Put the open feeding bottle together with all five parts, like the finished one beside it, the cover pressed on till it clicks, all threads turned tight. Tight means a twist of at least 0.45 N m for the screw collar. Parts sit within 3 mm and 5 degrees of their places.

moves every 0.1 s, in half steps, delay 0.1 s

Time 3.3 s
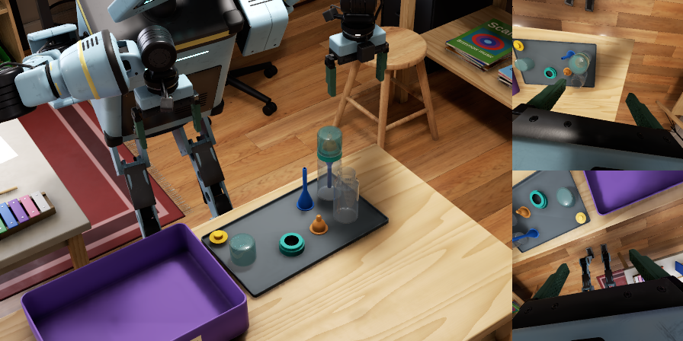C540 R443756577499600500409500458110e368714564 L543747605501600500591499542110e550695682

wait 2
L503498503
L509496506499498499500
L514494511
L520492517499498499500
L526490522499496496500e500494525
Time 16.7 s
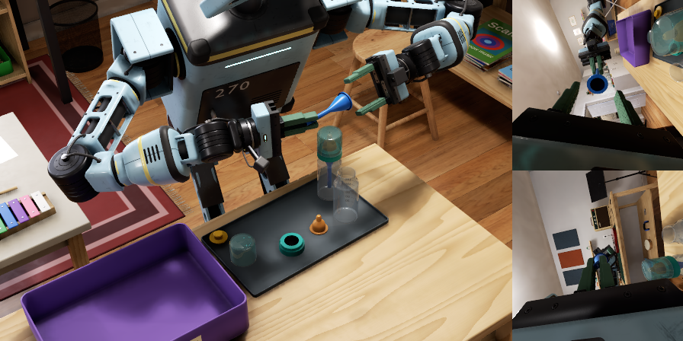C540 R520747576596499527501600500009e392766564 L538746592425501434534587463064e618758692

L484502487
hold
L500500500
L500500500500498500474
L500500500
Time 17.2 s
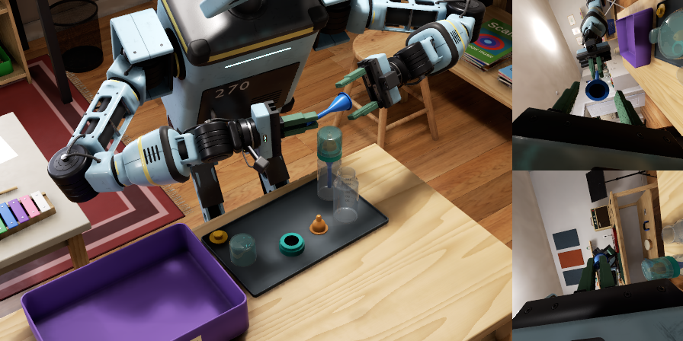C540 R520747576596499527501600500009e392766564 L535746589425501434534587463064e618757689

hold
hold
hold
hold
R500500500500500500520 L500500500500500500497
hold
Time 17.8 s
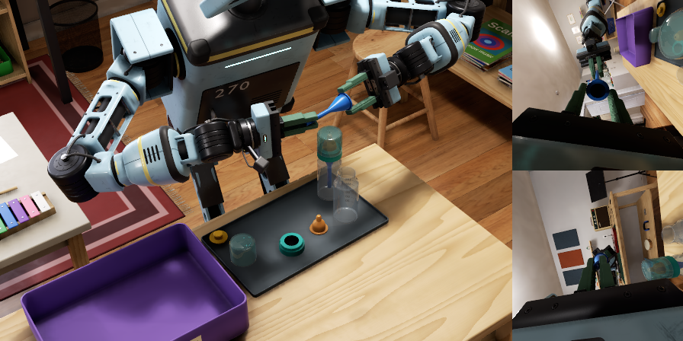C540 R520747576596499527501600500011e392766564 L535746589425501434534587463040e618757690

hold
hold
R491502497501500501500 L507500507
R474506495503500506500e476490507 L521500518
R457524492513502521500 L523500520506502491500
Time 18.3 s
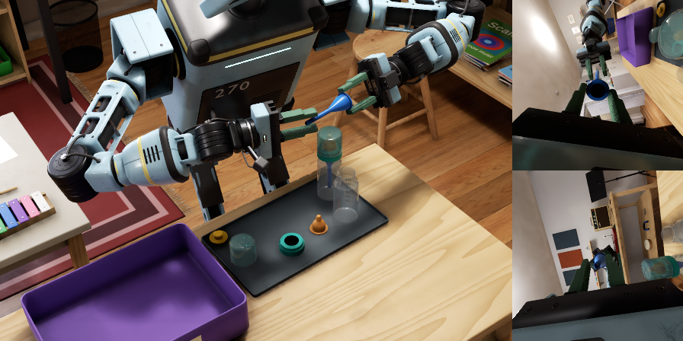C540 R519747576596500528500600500029e390765565 L537746590425501434534587463040e618758693

R446552492529504545500 L513504507517502480500e503468503
R438574489540510565503 L500508492526502467500e502454472
R432586487545518574500 L493512482536500457500e501450445
R429588487546526579500 L494512477542498451500e492442419
R428590488545534580500 L495514476543498450500e483430408
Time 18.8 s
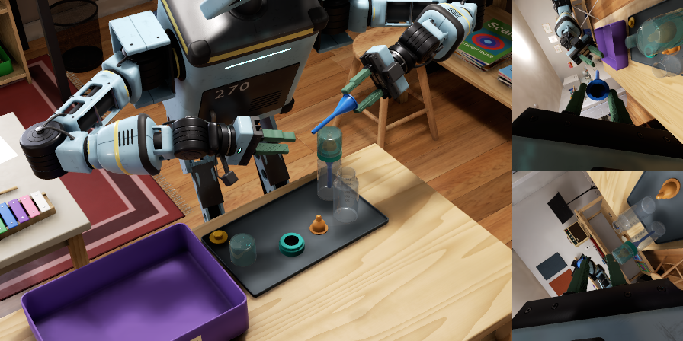C540 R502765573588541524453582533032e377747569 L538748590430536439557581482040e618746683

R423594487539544580504 L495512479545498449500
R421592487533552577500 L494510480545500446500
R419590485528558577500 L494510480545500446500
R419592485521562576500 L496510482545500449500
R421594487514566572504 L498510482545500449500
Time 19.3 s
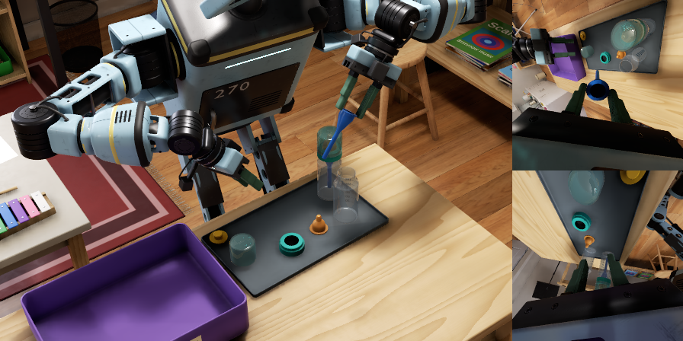C540 R481790569547587513441520578036e379740569 L537751584461585465588545511040e606725655

R422594488505568566500e539488480 L500512483545500449500e411430413
R432584490498560557500 L498516487539500454500
R455564492495540537500 L498520490528500466500
R477546497496522521500 L500520494518500479500
R492522500497510509500 L500512497507500490500
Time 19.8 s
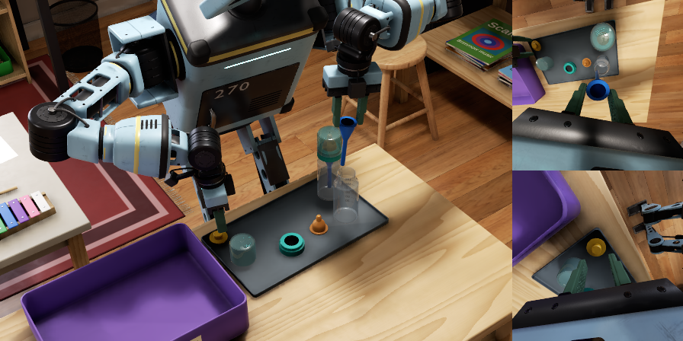C540 R463812566503600501482499598040e387740564 L537755580498600498598502520040e587714637

hold
R501500501 L500502500
hold
hold
R500500500
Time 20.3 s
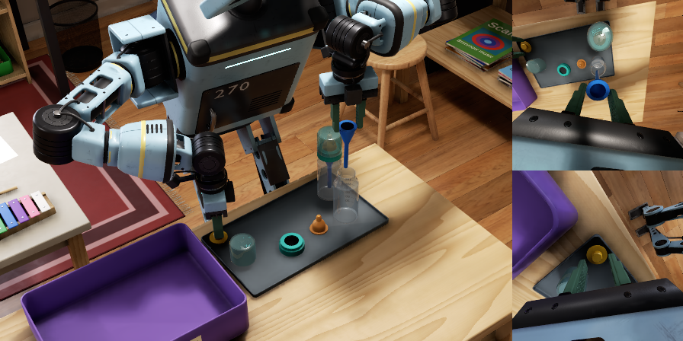C540 R463813566500600500485500599040e387740564 L537756580501600500598499520040e587714637

R500508500 L501512501
R499524499501500501500 L500536500501500499500
R497528497 L501564499
R499518496 L500590497
R499506499500500500478 L500594500e514540494
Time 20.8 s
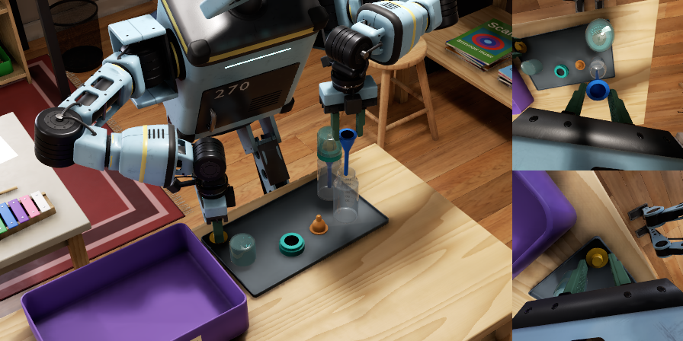C540 R463818565500600501485499599040e388742564 L537766579501600500598499520040e589721635

R500500500 L500578500e510532496
L500552500e506520497
L500526500e504514499
L500508500e503506500
hold
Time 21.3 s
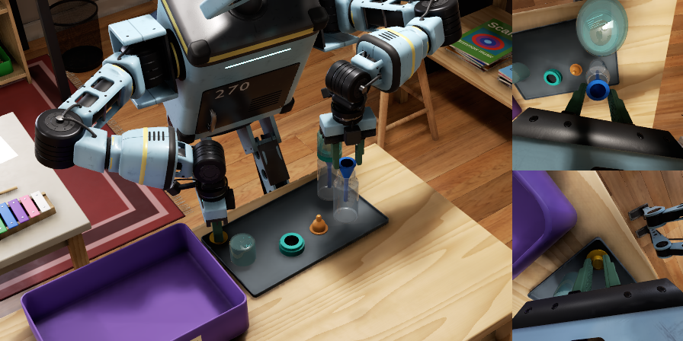C540 R463818565500600501485499599020e388742564 L537781579501600500598499520040e590726634

R500500500500500500497
hold
L500500500
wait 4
L500504503497500500500
L500508503
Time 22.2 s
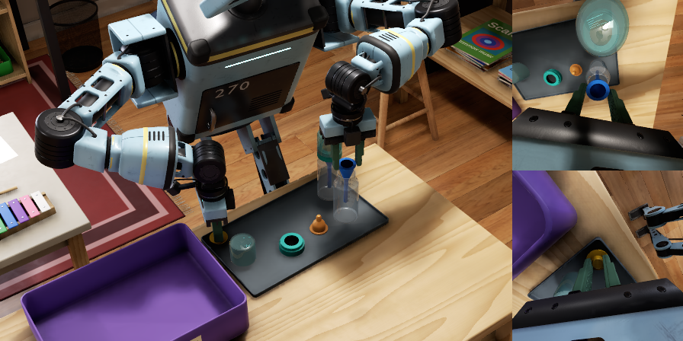C540 R463818565500600501485499599020e388742564 L537782580501600500598499520040e591726635

L500514503
L500518500
L500520500
L500520500
L500512500
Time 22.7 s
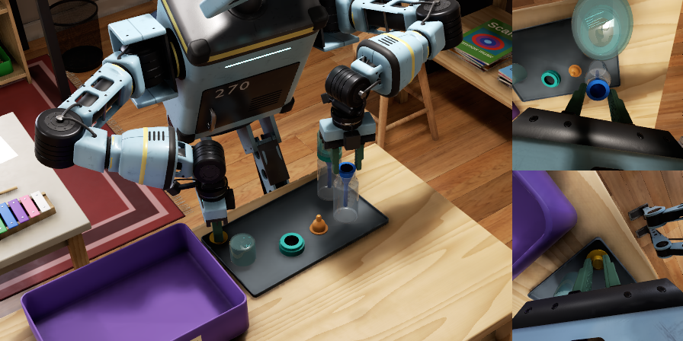C540 R463818565500600501485499599020e388742564 L537786580501600499598499519040e591729634

hold
hold
L500500500500500500514
hold
hold
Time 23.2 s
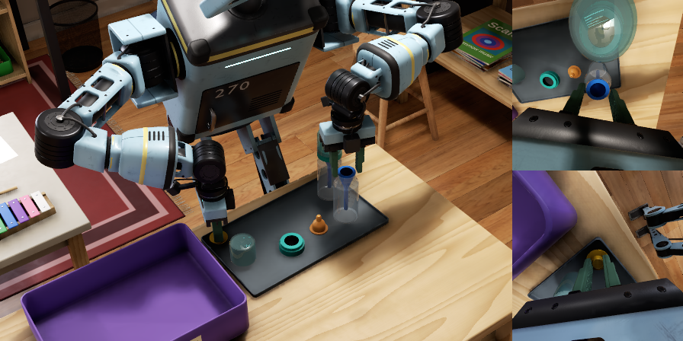C540 R463818565500600501485499599020e388742564 L537787580501600499598499520054e591729634

hold
R509494503 L501488501499498501500
R526480505 L503468500499492507500
R550464509 L507462501497478517504
R574450516e570470479 L511472503496456533500e544506546
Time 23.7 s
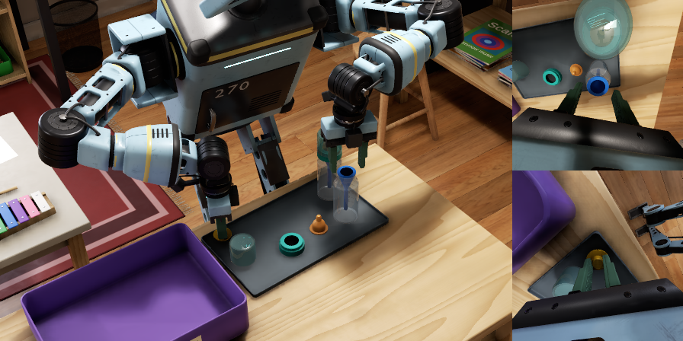C540 R468814566500600501485499599020e393740562 L537782580495600497596505528058e594728637

R589442520e586464481 L516490504499440550503e560526561
R596438521e592464483 L520506505505430558500
R599436521499500499500e593462490 L521520504514428563504
R596438521e595464497 L520530505521430568500
R596440521e592468503 L523534505528434569504
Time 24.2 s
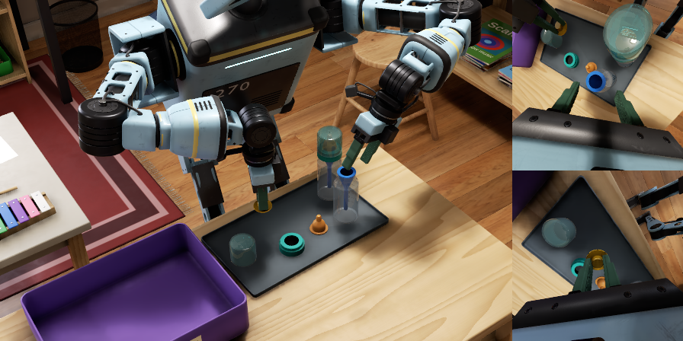C540 R494797572500600500485500599020e418730558 L542785582449585486546541579065e610741655

R599440521501500499500e593468510 L524536504535438570500
R599440521 L524540504542446572503
R599440521 L526540505546454573500
R599446521 L524536504542464563500
R595452520 L518526504533476546500
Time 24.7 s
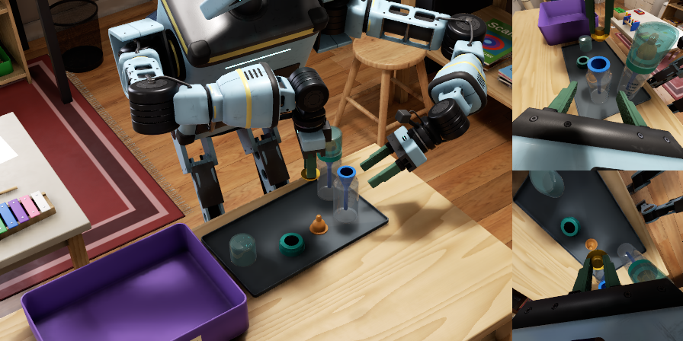C540 R519782578500600501485499599020e440724562 L549794583416549478484517597072e615758668

R584466517 L509516503522488529500
R561486512 L504508501509494514500e496524507
R537498508 L500502500503498506503
R517504503
hold
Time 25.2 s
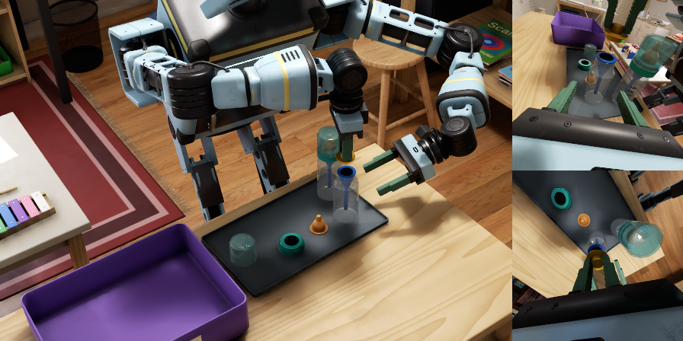C540 R536777582500600500485500599020e459722570 L550797584409534475474500596075e614767672

hold
hold
R500502500
hold
hold
hold
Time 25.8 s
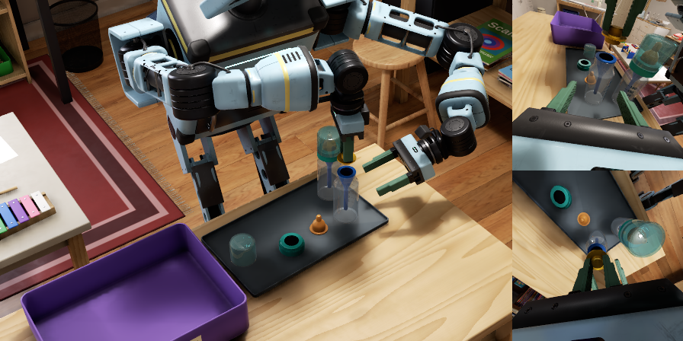C540 R536777581501600500485500599020e459722570 L550797584409534475474500597075e614767672

hold
R500518497
R501536496
R500536497
R500526500
R500520500
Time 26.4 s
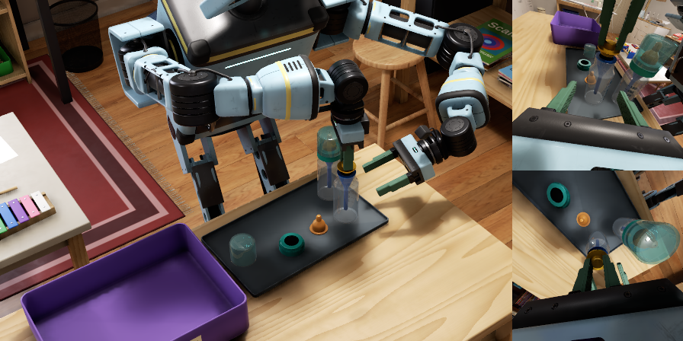C540 R536784581501600500485500599020e459725569 L550797584409534475474500597075e614767672

R500516500
hold
R500504500
R500500500
hold
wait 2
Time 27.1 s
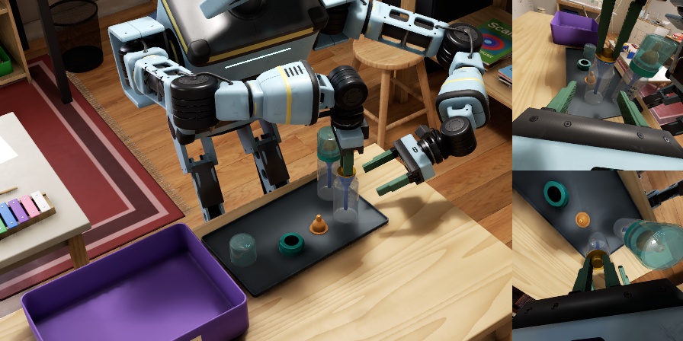C540 R536786581501600500485500599020e459726569 L550797584409534475474500597075e614767672

R500500500501500499514
hold
hold
hold
R494492497499502499503
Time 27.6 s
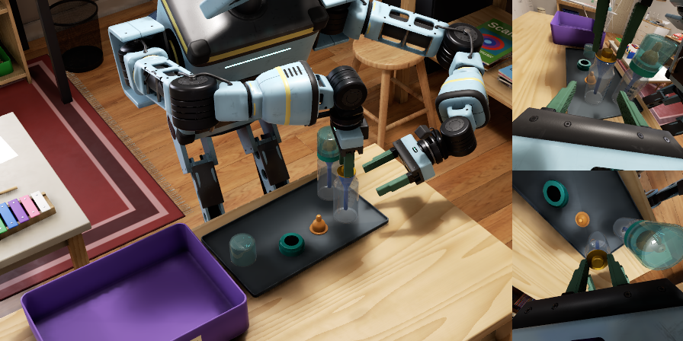C540 R536786581501600501485499599034e459727568 L550797584409534475474500597075e614767672

R486478492499506496500
R470476482500514489508
R447490471500524480500e415488470
R439518465498528479506
R446552470501524482500
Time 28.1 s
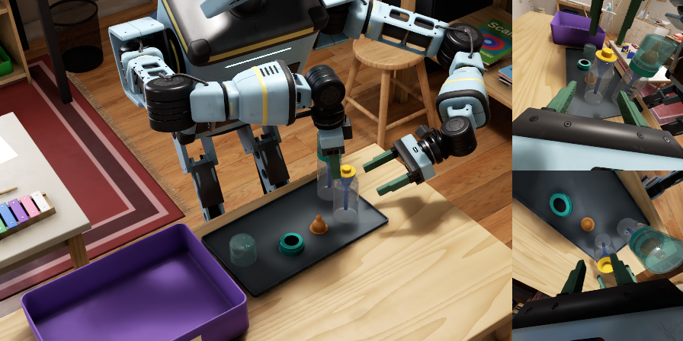C540 R528783576512599499499501600050e447724564 L550797584409534475474500596075e614766672

R463580478503518486500
R479594485501512493500
R490586493500506497500
R496566499
R499538499e504514499
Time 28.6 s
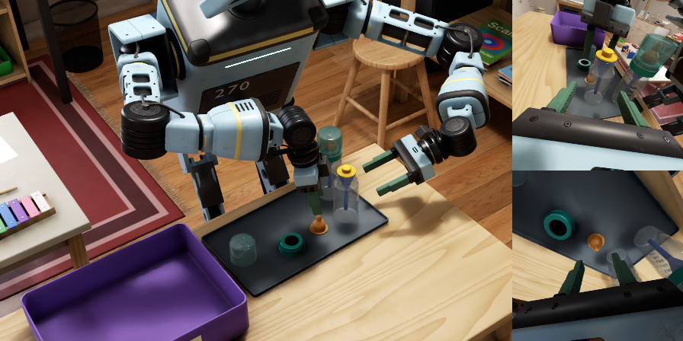C540 R520804572521598498511500599051e434735558 L550797584409534475474500596075e614766672

R500518500
hold
hold
hold
R500526500
R501548499
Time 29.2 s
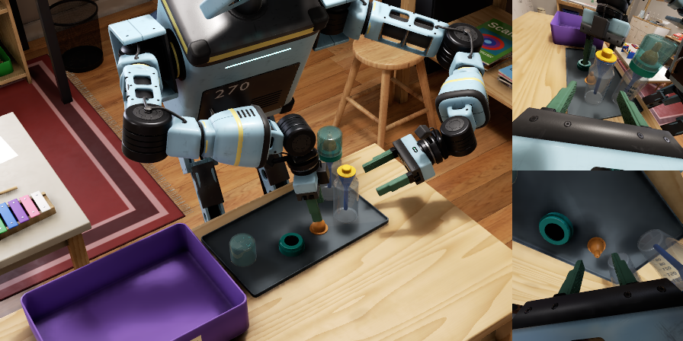C540 R520808572521598498511500599051e434738558 L550797584409534475474500597075e614767672

R501554499
R500546497
R500528500
R499510501
R500502500
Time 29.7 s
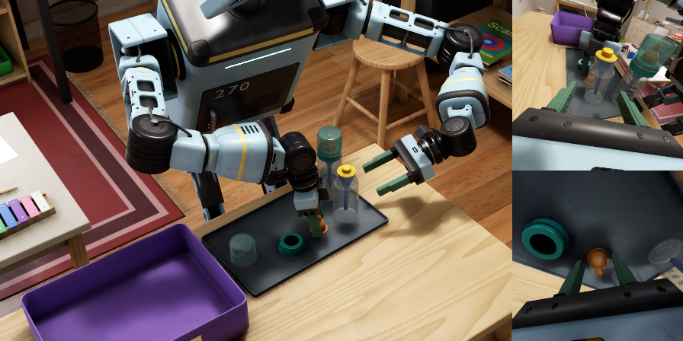C540 R520820572521598498511500599051e436744558 L550797584409534475474500597075e614767672

hold
hold
R500500500500500500477
hold
hold
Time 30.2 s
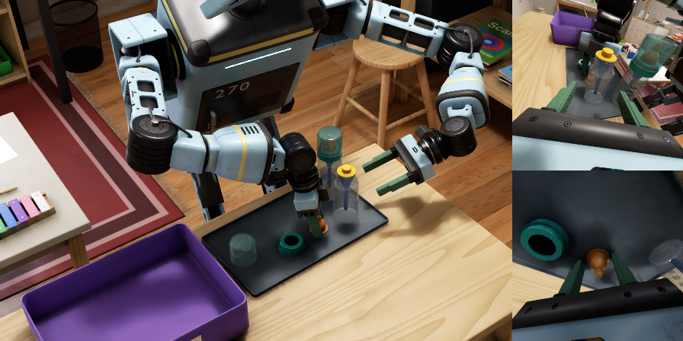C540 R520820572521598498511500599040e436744558 L550797584409534475474500597075e614767672

hold
hold
hold
R500476500500500500497
R501450501500500500497
R506422506500500500497e499452504
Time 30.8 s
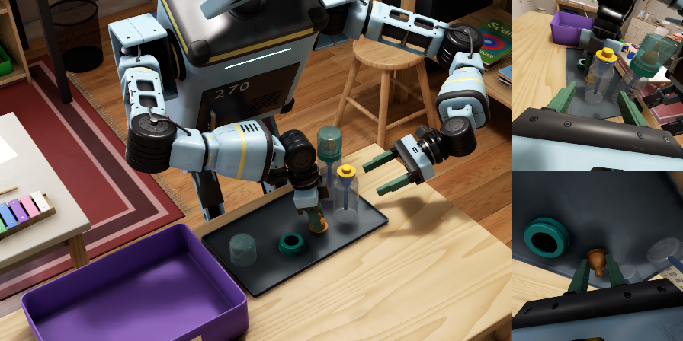C540 R520815572521598498511500599030e435741558 L550797584409534475474500597075e614767672

R510402507500500500497e502444507
R520390511e507442510 Le500500500
R526390517e517446514
R536392524e531446519
R543402528501500499500e537450522
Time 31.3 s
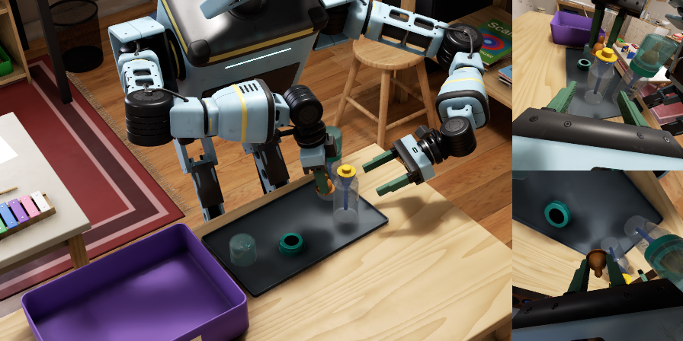C540 R526786575521598498511500599030e439726561 L550797584409534475474500597075e614767672

R544424526
R540450522
R527488515
R514514508
R506520503
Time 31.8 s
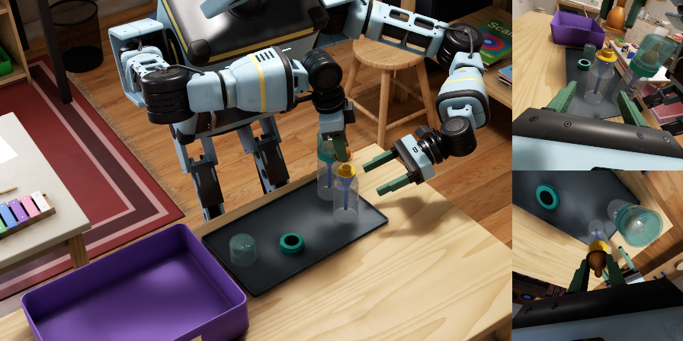C540 R535776581521598498511499599030e447721565 L550797584409534475474500597075e614767672

R501512501
hold
R500502500
hold
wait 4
R503516500
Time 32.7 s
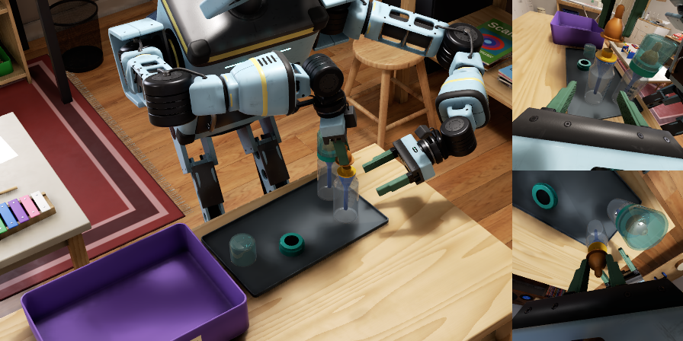C540 R535778581522598498511499599030e447722565 L550797584409534475474500597075e614767672

R507530501
R506530500
R503520500
R500516500
R500514500
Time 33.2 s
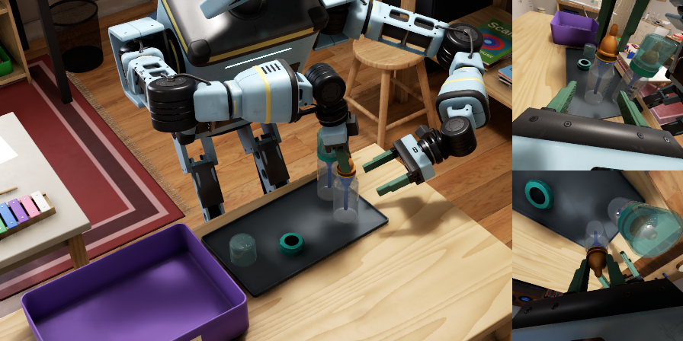C540 R536784581522598498511499599030e449725564 L550797584409534475474500597075e614767672

R500508500
hold
hold
R500500500500500500516
hold
hold
